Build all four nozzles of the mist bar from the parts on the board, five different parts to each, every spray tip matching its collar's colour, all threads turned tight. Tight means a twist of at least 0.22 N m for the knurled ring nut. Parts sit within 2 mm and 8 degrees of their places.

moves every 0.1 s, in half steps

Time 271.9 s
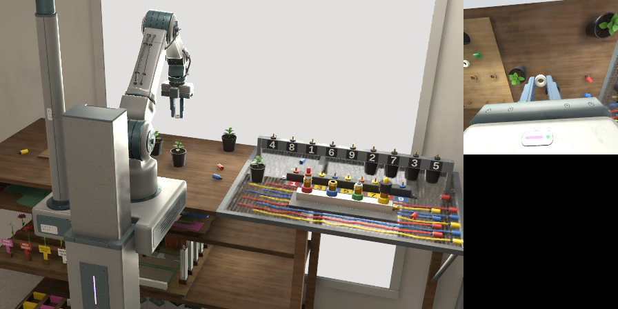C523 R457697801500600501597500476023e452596723

R592500437
R593498435
R593498435
R594500437
R592500437
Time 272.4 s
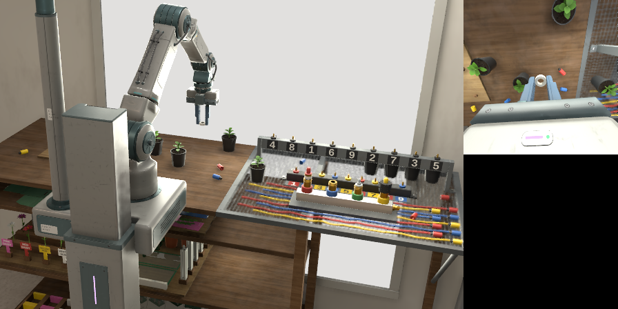C523 R484697783500600500597500476023e463590713

R592500437
R592500437
R594500437
R593500435
R593500435
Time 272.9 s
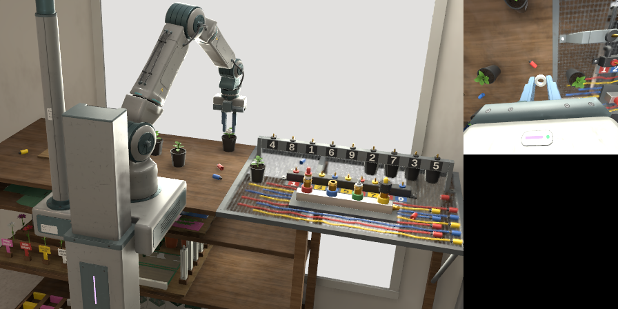C523 R508697766500600500597500476023e473588705

R595500436
R594500437
R594500437
R592500437
R593500435497500501500
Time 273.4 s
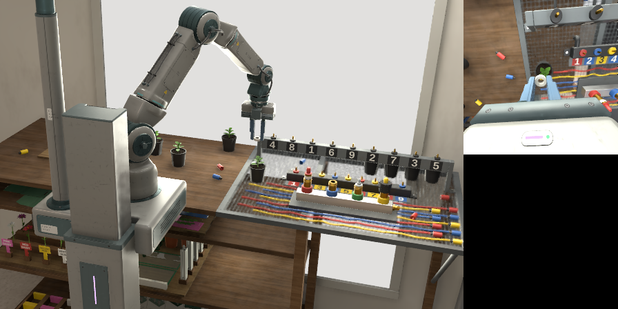C523 R533697750500600501597500476023e484589697

R593500435
R592500437500500500500
R592500437
R592500437
R592500437
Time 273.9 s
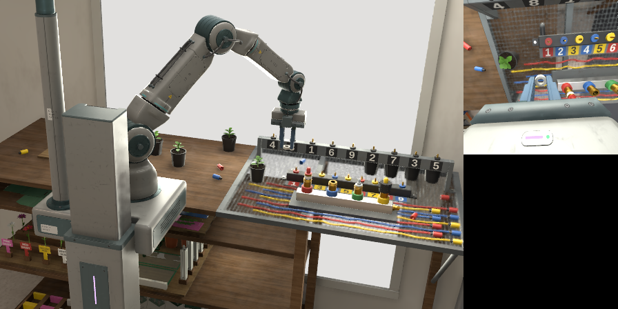C523 R558697733500600500597500476023e496594690

R592500437
R593500435
R595502436
R594502437
R592500437
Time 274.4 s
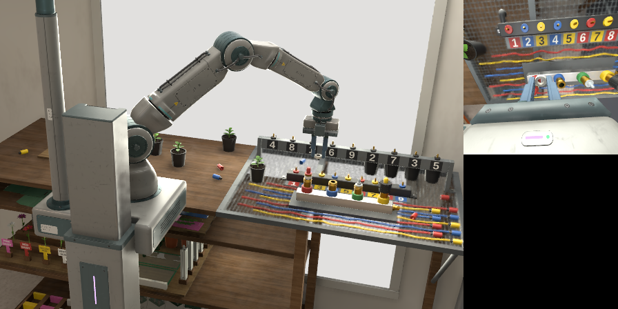C523 R580697718500600500597500476023e509605684

R592500437
R593502435
R592506437
R586512443
R561522459
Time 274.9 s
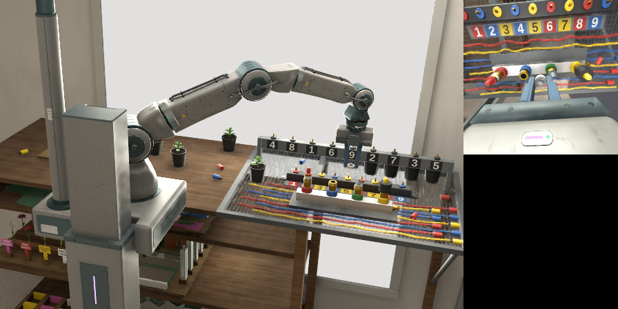C523 R607698700500600500597500476023e523626677

R535528475
R516518491
R505506498
hold
hold
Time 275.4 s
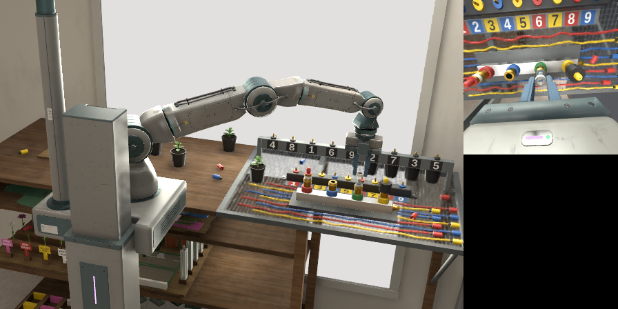C523 R611702697500600500597500476023e526634676

hold
R500500500
R500506500
R500518500
R500528500
R502530501
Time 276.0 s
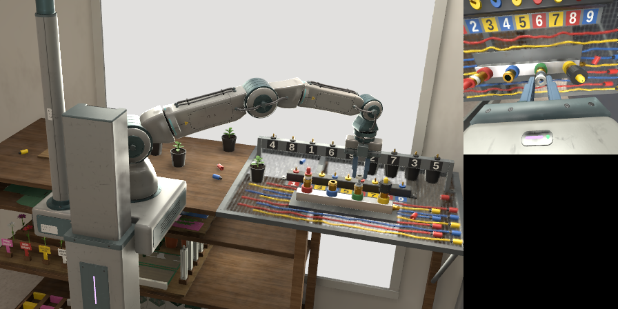C523 R611705697500600500597500476023e527635676

R500528500
R500524500
R500518500
hold
hold
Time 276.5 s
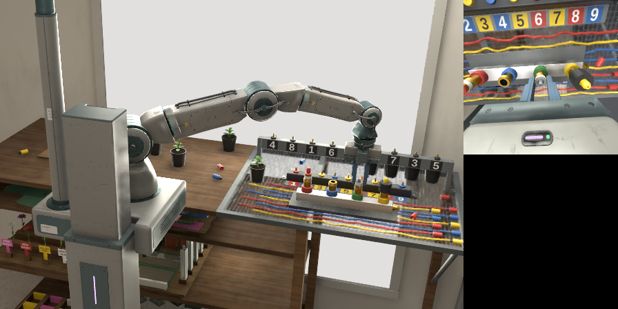C523 R612710697501600500597499476023e527637676

R500500500
hold
hold
hold
R500500500500500500511
hold
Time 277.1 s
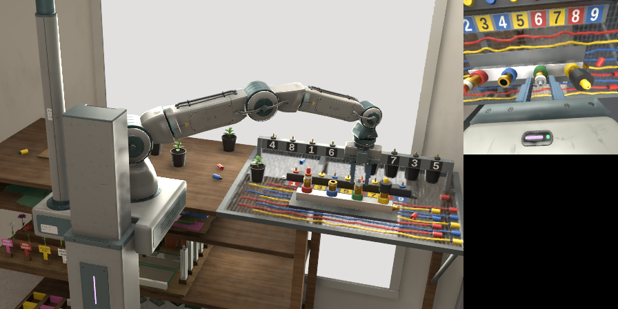C523 R612710697500600500597500476034e527638676

hold
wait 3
R500480500
R495460502
R469444514
R437444525
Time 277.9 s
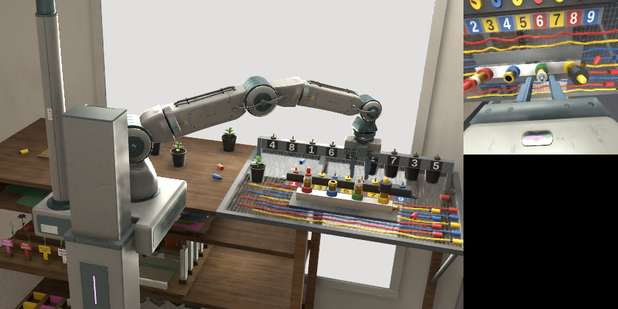C523 R611705697500600500597500476034e525631676

R413458538
R399482541
R393498545
R391500544
R391498544
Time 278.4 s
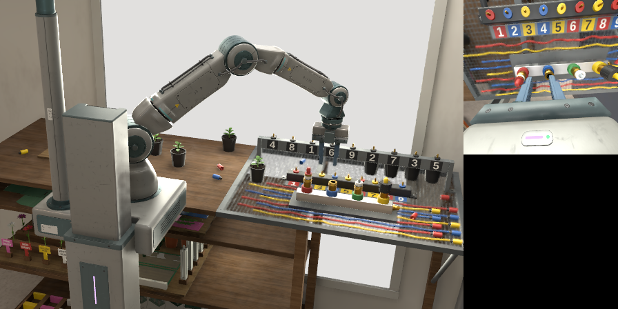C523 R584698709501600500597499476034e509603680

R393498545
R393500545
R393500545
R394500543
R394498543
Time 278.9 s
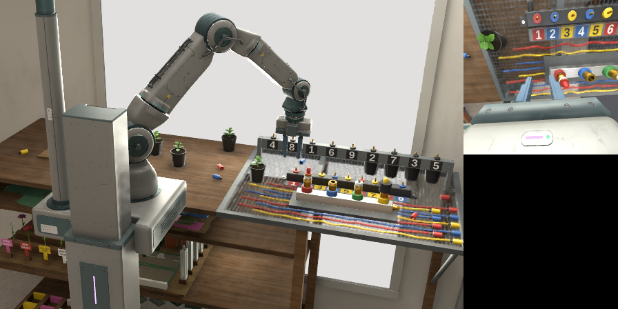C523 R556698720501600500597499476034e493590684

R393498545
R393498545
R393500545
R394500543
R395500546
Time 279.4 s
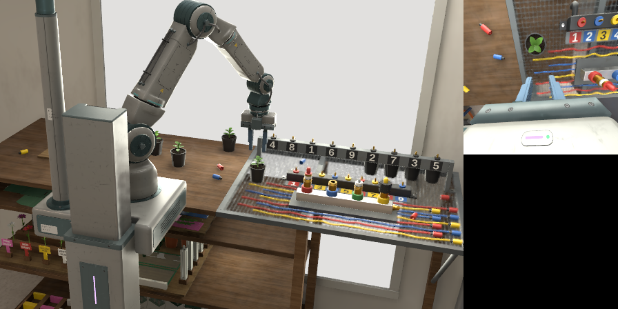C523 R528698731501600500597499476034e479582688

R395500546
R393500545
R394500543
R393498545
R393498545
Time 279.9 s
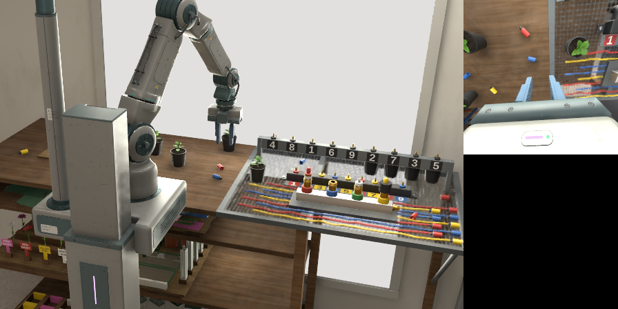C523 R500698743500600500597500476034e466578692

R395500546
R396500544
R395500546
R393500545
R393500545
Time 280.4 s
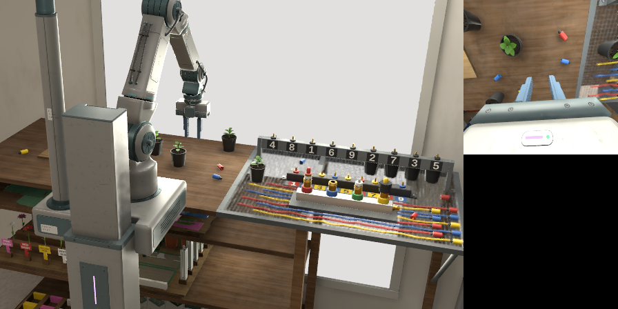C523 R472698755500600500597500476034e455577696

R393500545
R395500546
R394500543
R393500545
R393500545502498501500
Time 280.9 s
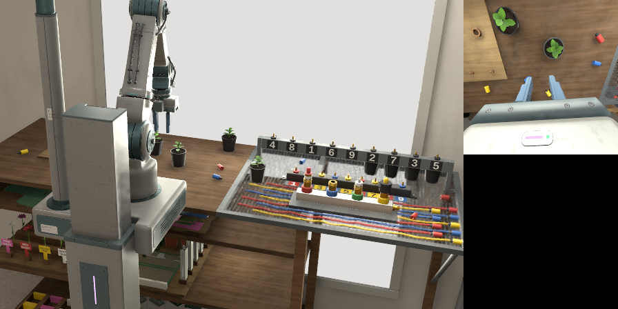C523 R444698766500600499597500476034e444579703

R395500546
R396500544e464520533
R394500543e463524535
R393500545
R393500545
